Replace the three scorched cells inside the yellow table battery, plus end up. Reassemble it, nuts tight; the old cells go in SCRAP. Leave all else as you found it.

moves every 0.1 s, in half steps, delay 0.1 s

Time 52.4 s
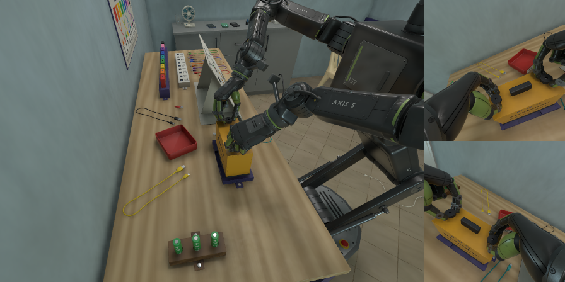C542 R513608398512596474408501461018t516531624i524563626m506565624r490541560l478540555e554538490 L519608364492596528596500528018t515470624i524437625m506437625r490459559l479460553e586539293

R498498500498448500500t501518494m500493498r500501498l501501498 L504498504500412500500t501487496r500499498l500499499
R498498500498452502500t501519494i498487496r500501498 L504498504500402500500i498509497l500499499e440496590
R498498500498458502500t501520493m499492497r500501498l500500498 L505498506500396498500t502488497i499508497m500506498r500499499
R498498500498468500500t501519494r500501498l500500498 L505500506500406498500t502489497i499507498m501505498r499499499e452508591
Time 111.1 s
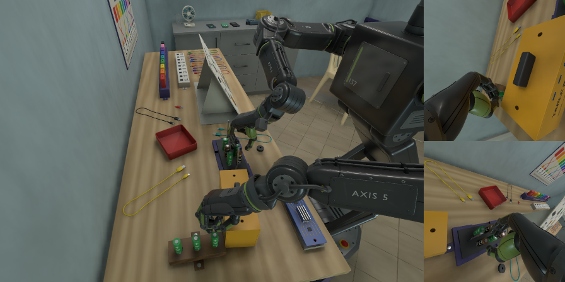C542 R522616374500600500417500556027t515526624i524567625m506567625r490540566l479539559e546549435 L500619305482593467588500452000t518453616i522442622m506443620r490460562l479461556e597551282

R497510494e499522490 L502500504t498518506r500500502
R500520496500502500500e497540494 Lt499508501r500500502l500500502
R500528500e498546496 L502502504m500499500l500500501
R500528502e498544498 L502514504
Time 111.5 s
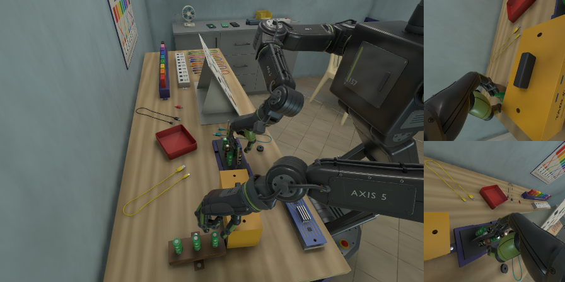C542 R521619373500600500418500557027t515526624i524567625m506567625r490540566l479539559e546555434 L500619305482593467588500452026t515473624i523433626m506433626r490460565l479461559e597551282

R502522504e498532500 L502524502t501502501r500499501
Re498516498 L502528502
R500504502 L502530502
L503518506t506499501
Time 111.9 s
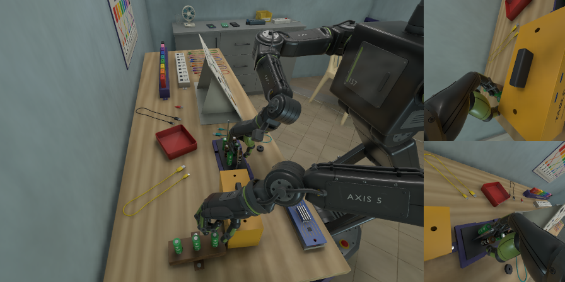C542 R521623373500600500418500557027t515526624i524567625m506567625r490540566l479539559e545560434 L500623305482593467588500453029t511477624i523432626m506432626r490460566l479461560e596553282

Lt507497500
R502498504 Lt507496500
Lt508495500
Lt508495500
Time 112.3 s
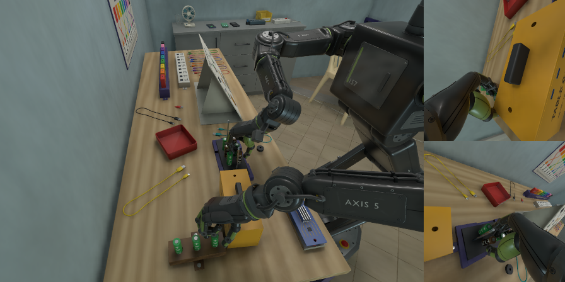C542 R521624372500600500418500557027t515526624i524567625m506567625r490540566l479539559e545560434 L500625304482593468588500452030t511477625i523432626m506432626r490460566l479461560e596554282

Lt509495500
Rt500510500i500491500m501491500 Lt505497500i500506500m500506500
Rt501507499i500498500m500498500r500500499 Lt503498500
Rt502517495i499493498m500493497r500500497l500500498 Li500506500m500506500
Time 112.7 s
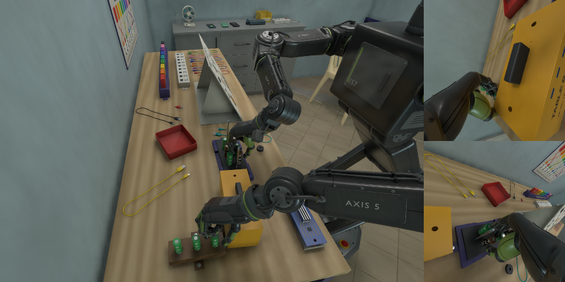C542 R521624372500600500418500557022t515528624i524565625m506565625r490540566l479539559e545560434 L500625304482593468588500452028t512477625i523434626m506434626r490460566l479461560e596554282

Rt500502500i500496500m500496500r500499500l500500501 Lt503497500i500501500m500501500
Rt500494501i500502500m500497501r500500501l500500501 Lt505489498i500503498m500503498r500500499l500500499
Rt500504499i499498499m500499500r500500501l500500501 Lt506478495i499508497m499507496r500500497l500500498
Rt502520493i498494498m500496497r500500497l500500497 Lt507470490i498513495m499512494l501500497
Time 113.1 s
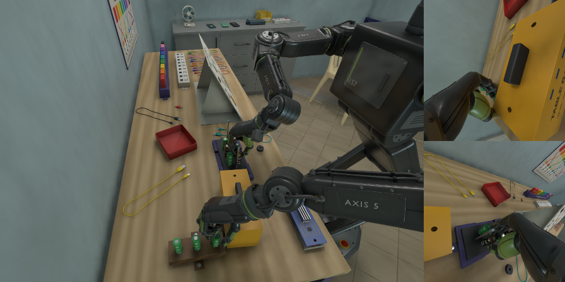C542 R521623373500600500418500557015t515531624i524563625m506560625r490540566l479539560e545560434 L500625304482593468588500452017t510472624i523440624m506440624r490460566l479461559e596554282

Rt502522493i498489497m499492496l501500497 Lt508474490i498512495m499510495r500500497
Rt502516495m499491496r500500497 Lt508477491i498513495r500500497l501499497
Ri499488496m500490496r500500497l501501498
Rm500492496l501500498 Lr500500497l500500498
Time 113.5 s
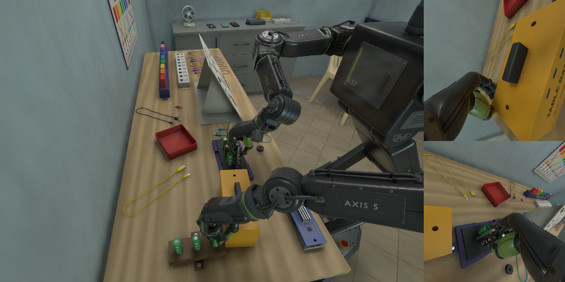C542 R521624372500600500418500557010t515536623i523562625m505559624r490540562l479539557e545560434 L500625304482593468588500452009t509466622i524441624m505443623r491460562l479460555e596554282

Rm500493497r500500497l500500498e500510498 Ll500500498e496500502
Rt501516494r500500497l500500498 Lt509479492r499500497l500500498
hold
R500490504r500501498l500501498 Li497514495r500499498l500499498
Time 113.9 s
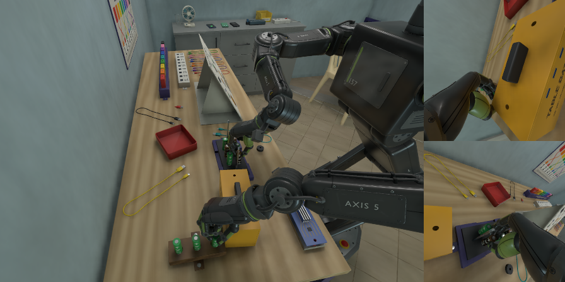C542 R521624372500600500418500557009t515536623i524562625m506559624r490540559l479540554e545561435 L500625304482593468588501452008t509466622i524441624m505443623r490460559l479460553e596554282

R502474504
R502450502
R502426502t502516494r499501499l500501499e502456498 Li497514494r499499499l500499499
R498418504500498500500e504438500
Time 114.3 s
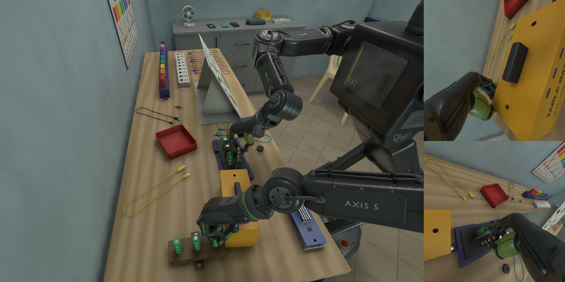C542 R521618372500600500418500557009t515536623i524562625m506559624r491541558l479541552e545558435 L500625304482593468588501452009t509466622i524441625m505443623r490459557l479459551e596554282

R494428505500496500500e508432497
R475446512506490499500r500502499 L503492510t510478492m500508496r500498499
R446466525512478499500 L503476510
R417486538518466496500 L503456512
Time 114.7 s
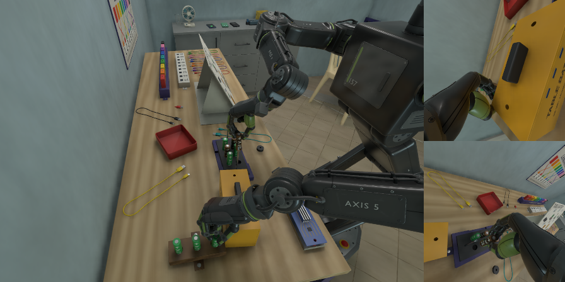C542 R519604373500600502416499554009t515536623i524562625m506559624r490542557l478541551e546545436 L500625304482593468588501452009t509466622i523441624m505443623r490458556l478458551e596553282

R398502547522456496500t502518493i497488496 L503438512
R388512550524452498500t503521491i497487495m500492496 L508424525498500502500
R386520551526450498500t503523490i497485495m500490496 L519420551500500504500t506481493i498514494m500506497e508460501
R388526550526450498500t503524489i497484494m500489495 L529420576501500506500t505479492i498516494m500507497
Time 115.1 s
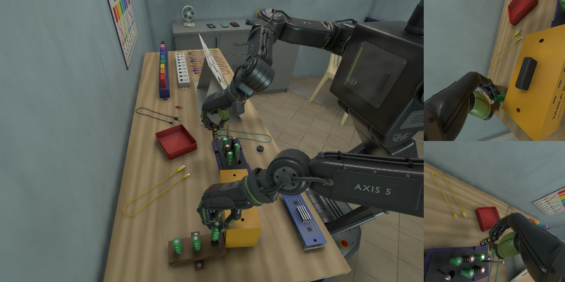C542 R497603383500598519404495527009t515536623i524562625m506559624r490543556l478541551e545546441 L501614308482593468588501452009t512466622i523440625m505444623r490457556l478458551e598549281

R388530552524450500500 L537424597501500506500i498516493
R392532550522452500500 L540432609501500508500t505476491i497519493m500510497
R404528545522458500500 L540438613501500508500m500510496
R423524537518466500500 L543446615503500508500e474466528
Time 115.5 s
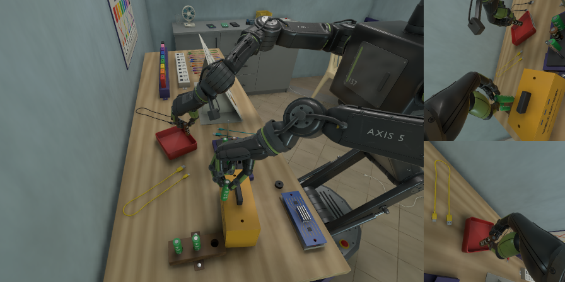C542 R470610395492592538401497487009t515537623i523562625m506559624r490543556l478541551e544554442 L509596330476592468587506452008t512466622i524441625m506444624r490457556l478458551e597540284

R448518525512474501500 L545456618503500508500e465464539
R471510515506484501500 L547470622503500508500t505478492i497517493m500508496e454474548
L547488624503500508500t505480493i497516493e445480559
R500498502t503520492i498485495m499491496 L541510615503500508500t505481494m500507497
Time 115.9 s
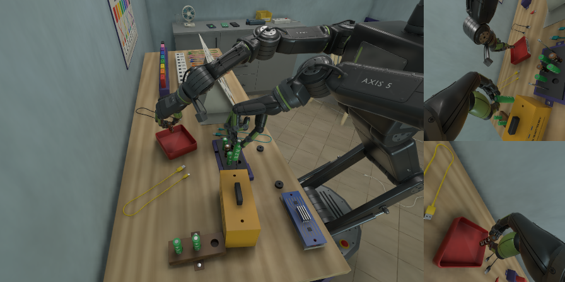C542 R460613400487588545404500471009t515537623i523562625m506559624r490543556l478541551e544557439 L518589355470591470587513452008t511466623i525442625m506444624r490457556l478458551e589533293

Rt502515495i499488496m499494498l500501499 L533540593503500506500t505483494i496514494m499506497
Rm500494497 L524558562502500504500t504483495
L513558533t504484495i497513495
L507542511t504483495i498514495
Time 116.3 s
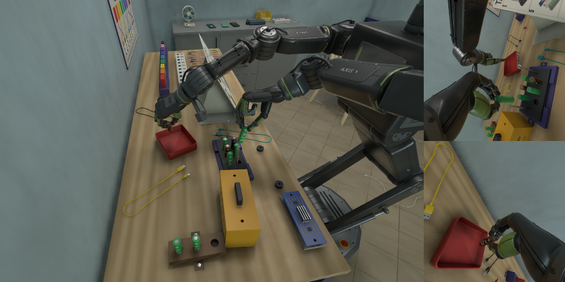C542 R460613400486588545404500471009t515536623i524562625m506559624r490543556l478542551e544558440 L523596372467590471586517453009t511467623i523442625m506445624r490457556l478458551e580536302

L504522502e493510507
L502508500
hold
Lt504484495m500505498
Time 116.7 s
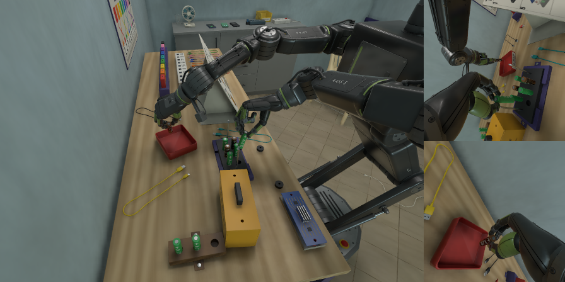C542 R460613399486588545404499471010t515536623i524561625m506559624r490543556l478542550e544557440 L524602373467590471586517452008t511467623i524442625m505445624r490457556l478458551e578539303

Lt504485496i497512495
Lt504486496m500504498
Lt505487496
Lm500503498
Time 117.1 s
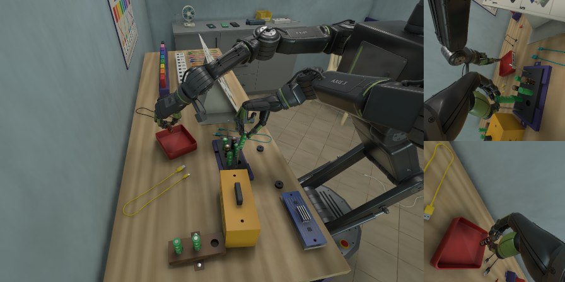C542 R460613400486588545404500471010t515536623i524561625m506559624r490543556l478542550e544557440 L524603373467590471586517452009t510467623i524442625m506444624r490457556l478458551e578540303

R504498500 Lt504487496
L504498500t504485496m500504499
Lt504484495i497513494m500505498
Lt505483495
